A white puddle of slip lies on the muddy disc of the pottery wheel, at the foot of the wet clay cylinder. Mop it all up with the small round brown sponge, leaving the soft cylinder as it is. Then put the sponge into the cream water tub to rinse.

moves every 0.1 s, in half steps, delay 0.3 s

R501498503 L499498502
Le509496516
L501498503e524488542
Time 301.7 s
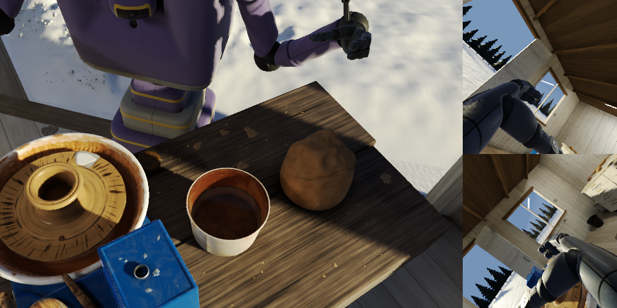C554 R391635398595486474473500404083t517489604i526592607m507592607e355687493 L566630416417487445445535576083t517511604i526408607m507408607e548699488

Le533482558
Le533476558
L501496503e532474556
Le533470552
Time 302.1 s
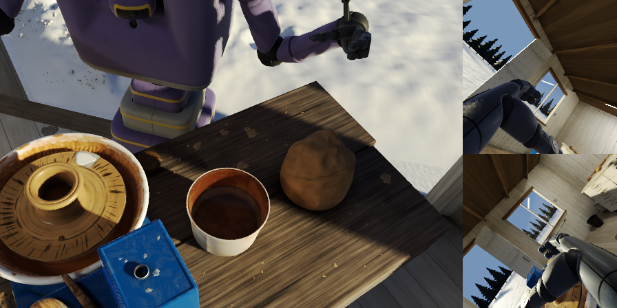C554 R392636398595486474473500404083t517489604i526592607m507592607e355687493 L566630416417487445445535576083t517511604i526408607m507408607e552697497

R499498502 Le534468550
Le532466545
Le531466542
L501498503500498500500e528464537
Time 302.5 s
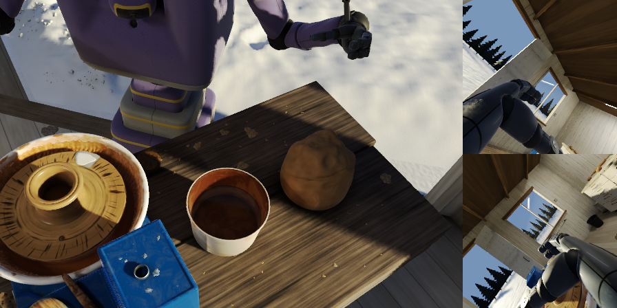C554 R392636398595486474473500404083t517489604i526592607m507592607e355687493 L566629416417487446445535576083t517511604i526408607m507408607e557692506

Le528464533
Le527464530
Le525464525
Le523464522
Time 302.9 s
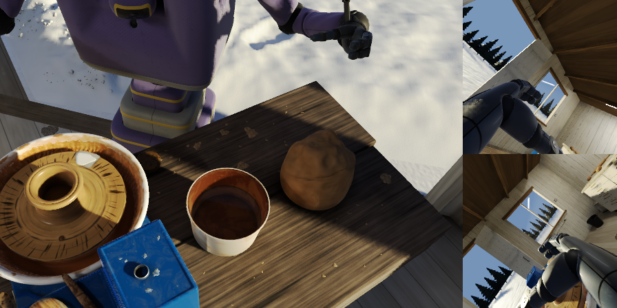C554 R391635398595486474473500404083t517489604i526592607m507592607e355687493 L566630416417487445444535575083t517511604i526408607m507408607e565682517

L494506500501498498500
L483522495506498496500
L467542491509496495500
L452560485512494492500
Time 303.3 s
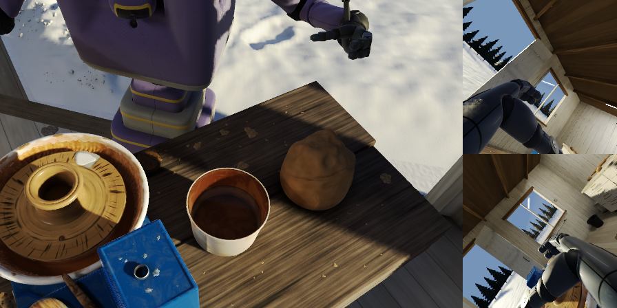C554 R391635398595486474473500404083t517489604i526592607m507592607e355687493 L566630416418488445444535575083t517511604i526408607m507408607e569676522

L441572481513494488500
L436578481515494489500
L436580481517494490500
L435580479518494488500
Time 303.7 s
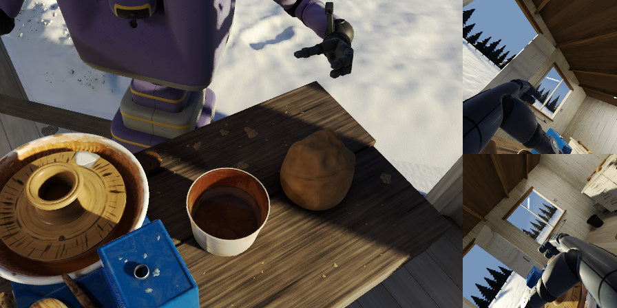C554 R391636398595486474473500404083t517489604i526592607m507592607e355687493 L558641412419496442443532576083t517511604i526408607m507408607e567675525

L433578480516494487500
L432578482516492487500e586434446
L431578484519492486500e585442415
L430580485520492487500
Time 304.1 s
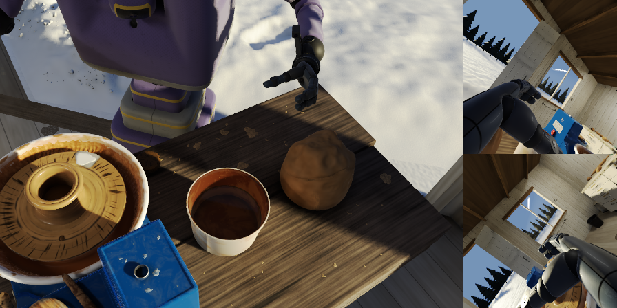C554 R391635398595486474473500404083t517489604i526592607m507592607e355687493 L541662406423512438442527577083t517511604i526408607m507408607e575668524

L428576487521490485500
L425570490522490483500e504536407
L420564496524490484500e474566430
L414558500526490484500e454580437
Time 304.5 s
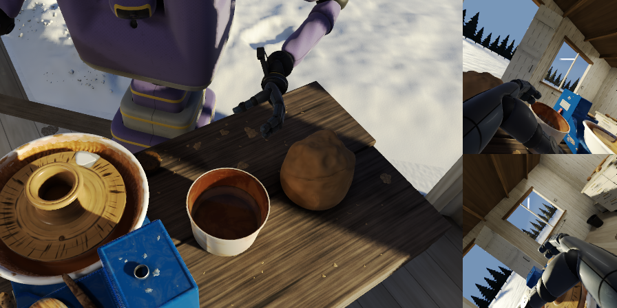C554 R391636398595486474473500404083t517489604i526592607m507592607e355687492 L528678403428525436440523577083t517511604i526408607m507408607e587661510

L410550505527492481500e434588444
L403538511528492479500
L400524519528490479500
L401512523530490479500
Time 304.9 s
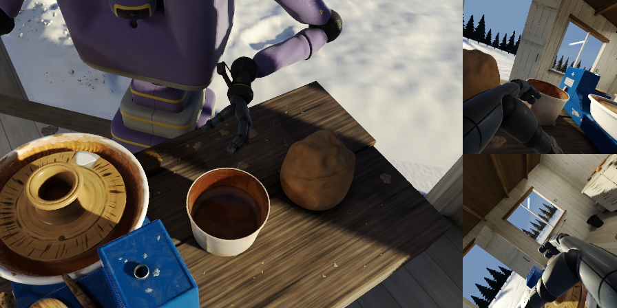C554 R391635398595486474473500404083t517489604i526592607m507592607e355687493 L510692401438545436436517575083t517511604i526408607m507408607e584673493

L408506526527490481500
L421500525521492485500
L438498521515496489500
L462498515
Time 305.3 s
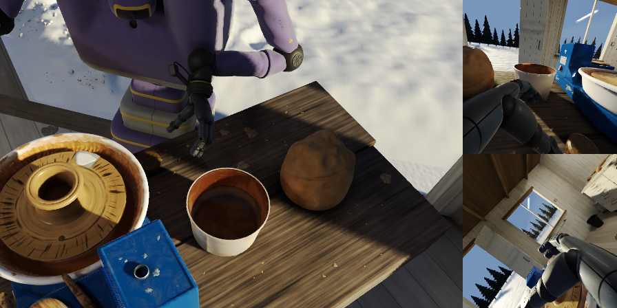C554 R391635398595486473473500404083t517489604i526592607m507592607e355687493 L489698404451567444431511572083t517511604i526408607m507408607e560694484

L482498508
hold
hold
hold
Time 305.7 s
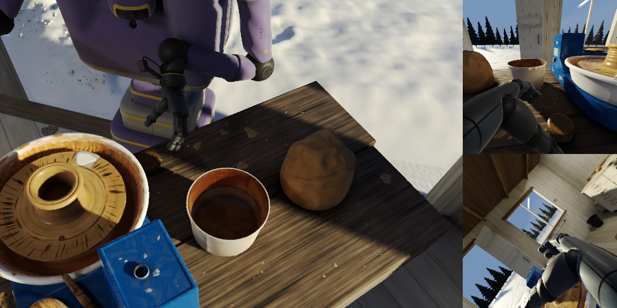C554 R391636398595486474473500404083t517489604i526592607m507592607e355687493 L477698408458575449430509571083t517511604i526408607m507408607e539701480

hold
hold
L503496503
hold
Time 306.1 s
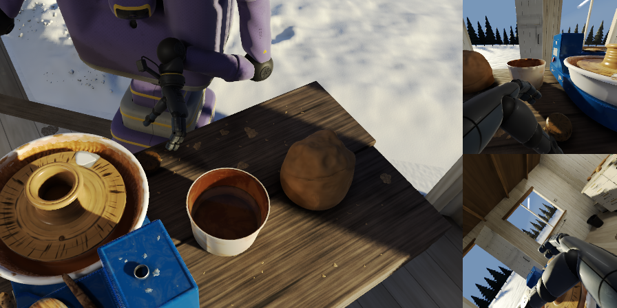C554 R391636398595486474473500404083t517489604i526592607m507592607e355687493 L477698407458575449430509571083t517511604i526408607m507408607e539701480

hold
hold
L494510487t500496501i500505500m500505500
L488524471500498500500
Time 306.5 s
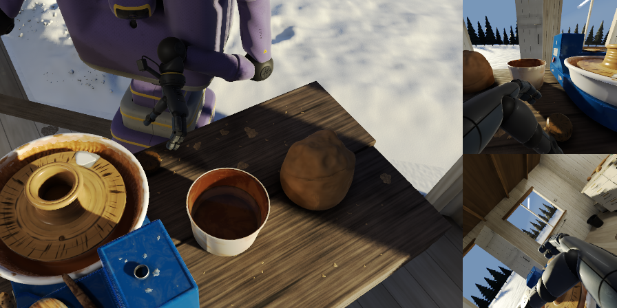C554 R391636398595486474473500404083t517489604i526592607m507592607e355687493 L477698408458575449430509571083t517511604i526408607m507408607e540701480

L482532463i500505500m500505500
L482536465t500495501i500501500m500501500
L485534473t500491502i500504501m500502501
L490528483t500497501i500502500m500501500
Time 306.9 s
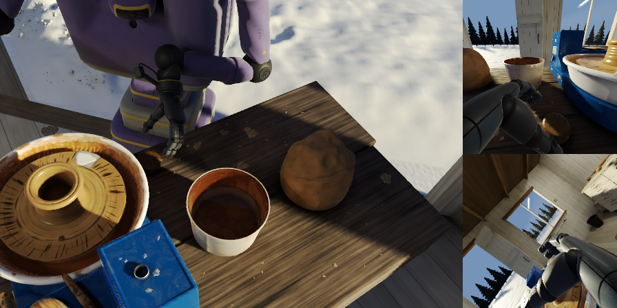C554 R391636398595486474473500404083t517489604i526592607m507592607e355687493 L475703402458575448429509570079t517507605i526413607m507413607e537702477

L493522491t500495501i500504500m500502500
L495518496t500493499i500509500m500509500
L498510499i500511500m500511500
Lt500494499i500511500m500511500
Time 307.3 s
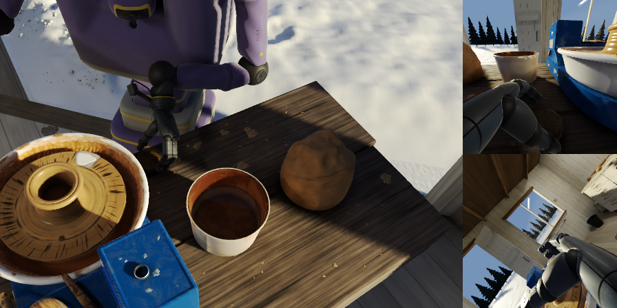C554 R391636398595486474473500404083t517489604i526592607m507592607e355687493 L472710397458575448429509570071t517502607i526415607m507415607e535702475

Lt500502500i500501500m500500499
Lt500495500i500504499m500502499
Lt500490500i500507499m500504500
Lt500489499
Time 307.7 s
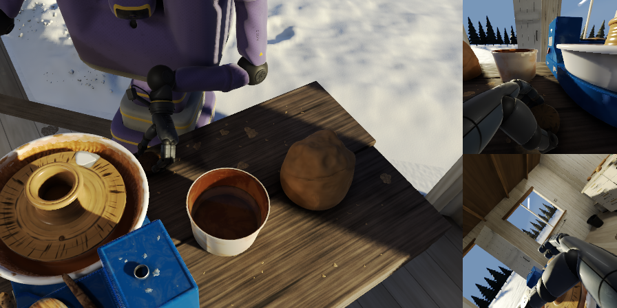C554 R391636398595486474473500404083t517489604i526592607m507592607e355687493 L472712397458575448429509570054t517495606i526426607m507426607e535702476

Lt500491499i500507499m500504500
Lt500492499i500508499m500504500
Lt500495499i500507499
Lt500497500i500505500m500503500
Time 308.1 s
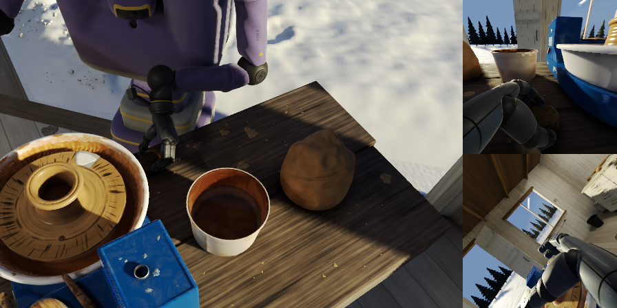C554 R391636398595486474473500404083t517489604i526592607m507592607e355687493 L472712397458575448429509570043t517488606i526429606m507429606e535702476

Lm500503500
L499488502t499499500i500503500m500502500
L496470505
L489446506t500499500
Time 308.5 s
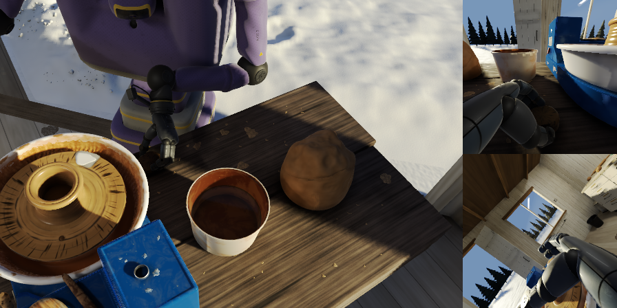C554 R391636398595486474473500404083t517489604i526592607m507592607e355687493 L472712397458575448429509570039t517487606i526432607m507432607e535702476

L484426509500502500500i500502500
L481412510500504500500
L479404509500504500500t500498500i500501500
L476400506499504502500
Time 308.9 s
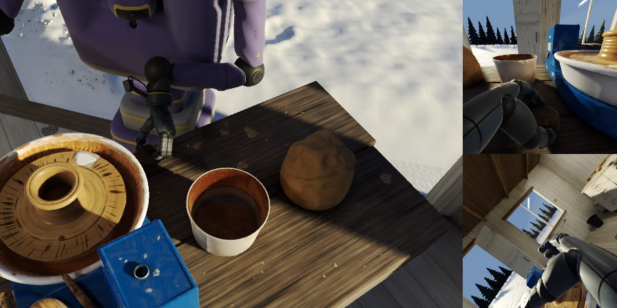C554 R391636398595486474473500404083t517489604i526592607m507592607e355687493 L469701398458575448430509570040t517488606i526433607m507433607e531702473

L470402499499504502500t500498500
L462416483500506500500e431474436
L450436459500506500500e437466430
L442462440500504500500e451462429
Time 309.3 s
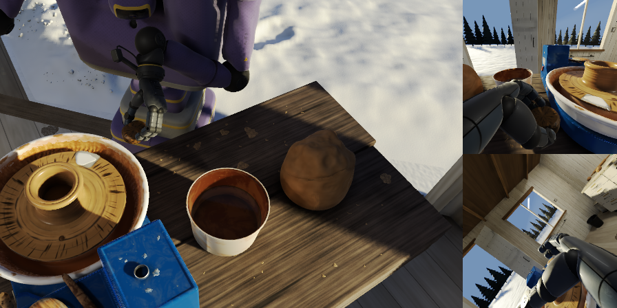C554 R391636398595486474473500404083t517489604i526592607m507592607e355687493 L464680399456574450432508572041t517489606i526433607m507433607e518700464

L438484433500504500500e467462431
L445496433499504502500e480464441
L455502446499504502500e489468453
L470504462e494476467
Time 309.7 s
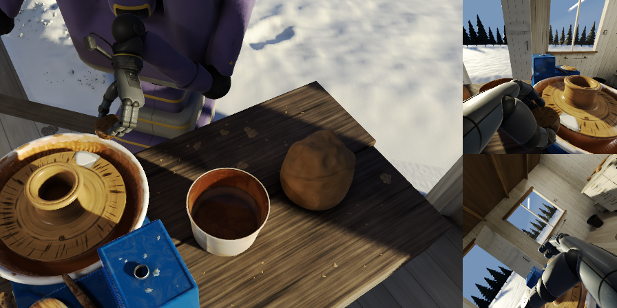C554 R391636398595486474473500404083t517489604i526592607m507592607e355687493 L451671386455575452434509575041t517489606i526433607m507433607e507692448

L483502478t500498500m500501500e498484478
L491500490e501490486
hold
hold
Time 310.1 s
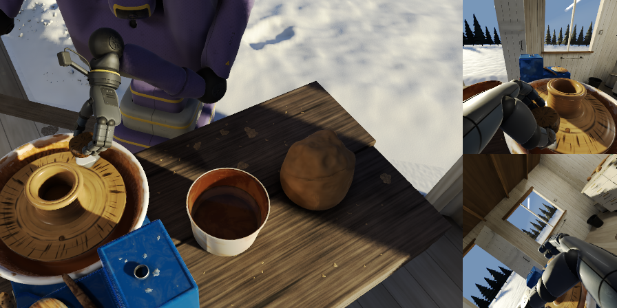C554 R391636398595486474473500404083t517489604i526592607m507592607e355687493 L444672377454575452435508576041t517489606i526433607m507433607e505688441

L504498501
hold
hold
hold
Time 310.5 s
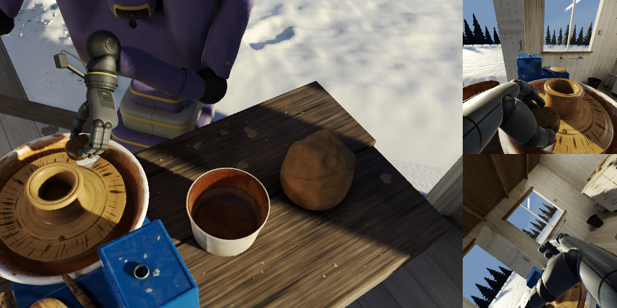C554 R391636398595486474473500404083t517489604i526592607m507592607e355687493 L443672376453574452436508576042t517489606i526432607m507432607e505686439

L502512501
L501528498500502500500
L501530496
L503524499
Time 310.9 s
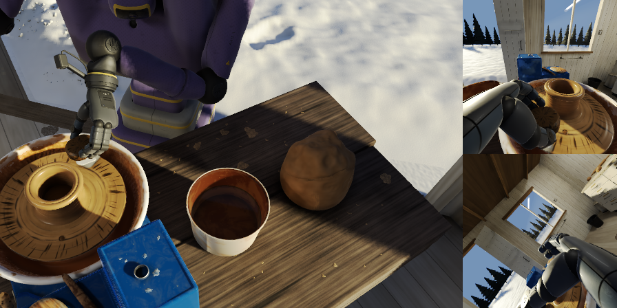C554 R391636398595486474473500404083t517489604i526592607m507592607e355687493 L443673376453574452436508576042t517489606i526432607m507432607e506687440

L502518501
L502512501
L497504501
L493500502
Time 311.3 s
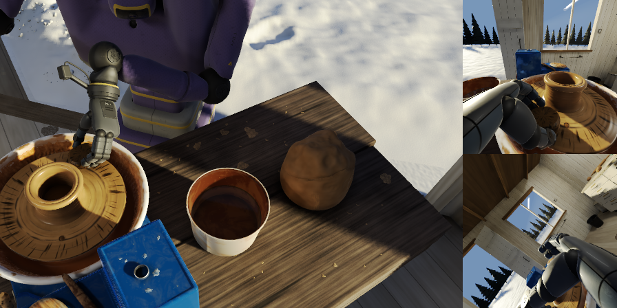C554 R391636398595486474473500404083t517489604i526592607m507592607e355687493 L443679375453575453436508577042t517489606i526432607m507432607e508689442

L487496501
L484496502
L488498508
L499498514
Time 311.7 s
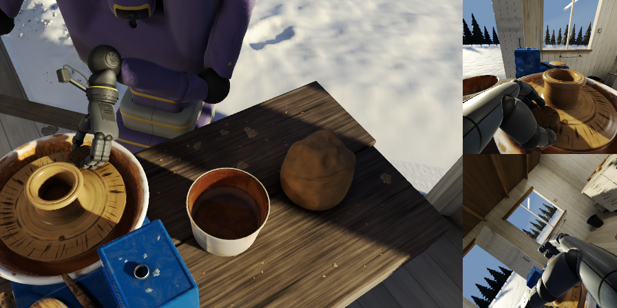C554 R391636398595486474473500404083t517489604i526592607m507592607e355687493 L441680375453574453436508577042t517489606i526432607m507432607e506689442

L510496513
L520498504
L522498498
L523498496
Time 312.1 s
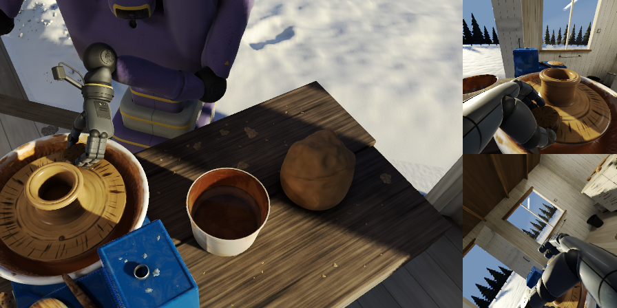C554 R391636398595486474473500404083t517489604i526592607m507592607e355687493 L440680377453574453436508577042t517489606i526432607m507432607e506689443

L523498496
L521498495
L516498491
L509498488
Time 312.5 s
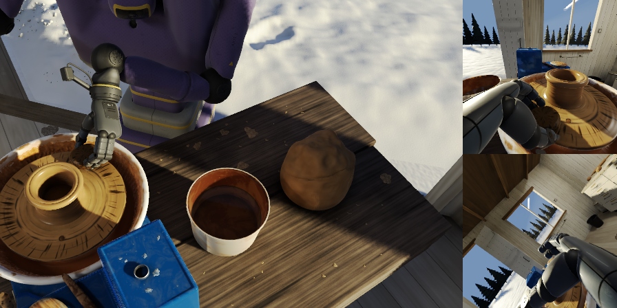C554 R391636398595486474473500404083t517489604i526592607m507592607e355687493 L444680376453574453436508577042t517489606i526432607m507432607e508690443

L497496492
L486496499
L483498504
L490496505
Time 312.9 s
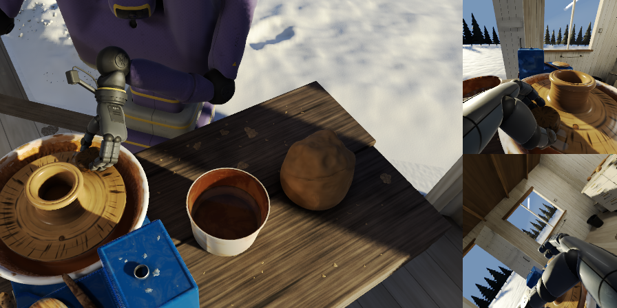C554 R391636398595486474473500404083t517489604i526592607m507592607e355687493 L446680374453575453436508577042t517490606i526432607m507432607e510690443

L499486502
L506474500e500490485
L519460497
L533454494
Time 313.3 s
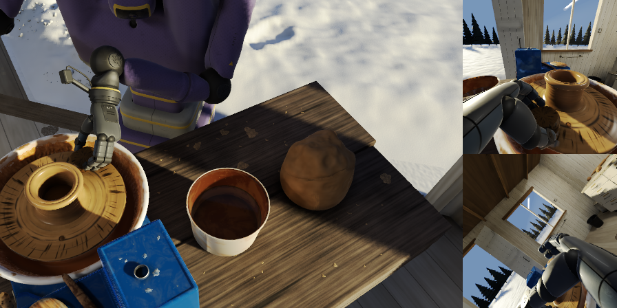C554 R391636398595486474473500404083t517489604i526592607m507592607e355687493 L444679374453575453436508577042t517490606i526432607m507432607e508689442

L554460489
L569470484
L571480485
L563486486
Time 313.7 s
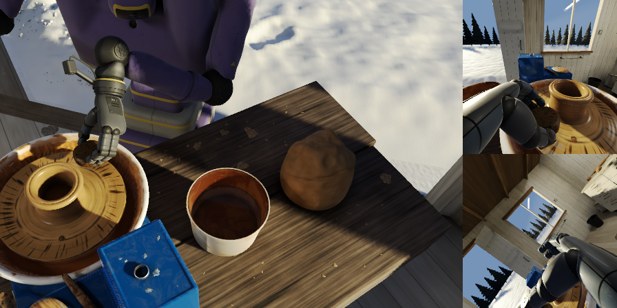C554 R391636398595486474473500404083t517489604i526592607m507592607e355687493 L451671373453574453436508577042t517490606i526432607m507432607e511687438

L545490490e521506506
L528494494e505508510
L513496499e500504506
hold
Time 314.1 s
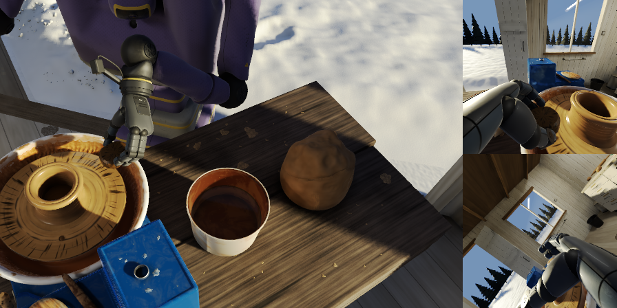C554 R391635398595486474473500404083t517489604i526592607m507592607e355687493 L464668370453574453436508577042t517490606i526432607m507432607e519688438

hold
hold
hold
hold
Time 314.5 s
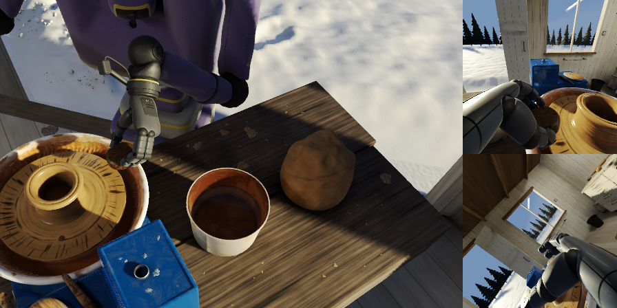C554 R391636398595486474473500404083t517489604i526592607m507592607e355687493 L465668369453574453436508577042t517490606i526432607m507432607e519688439

hold
L499496502
hold
L501498503
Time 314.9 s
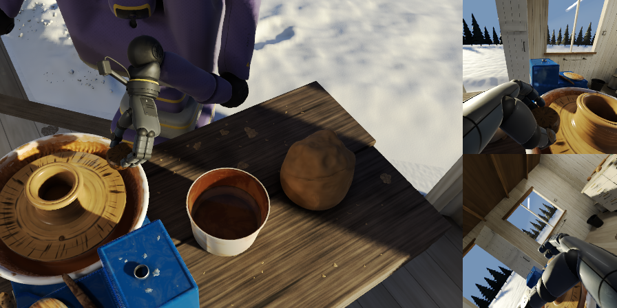C554 R391636398595486474473500404083t517489604i526592607m507592607e355687493 L465668369453575453436508577042t517490606i526432607m507432607e519688439

hold
L506498502
L520498497501494498500
L542500493503486497500
